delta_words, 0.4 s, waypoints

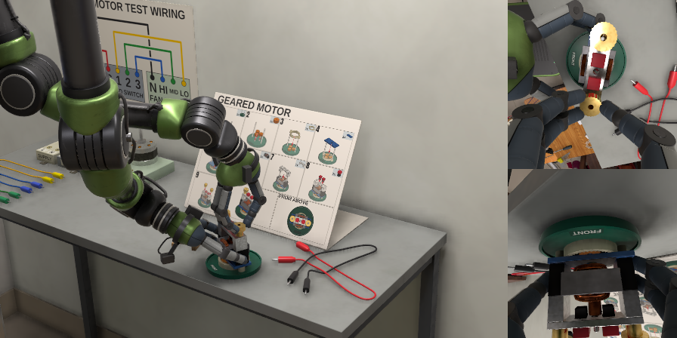R -78 809 1485, 73 59 34, -43 0 90, 83, tips 0 -51 145, 12 49 146, -12 49 146. L -54 736 1455, -2 100 -2, 87 2 50, 16, tips 0 17 145, 12 -16 146, -12 -16 146. Base. Camera 855, -1 39 92, 100 4 0

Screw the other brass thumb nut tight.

R right 0 tipaway 0 close 14t500531497i500475498m500474499 L right 1 cw 23 tipright 1 close 15t500490496i500508497m500507497 B500500500
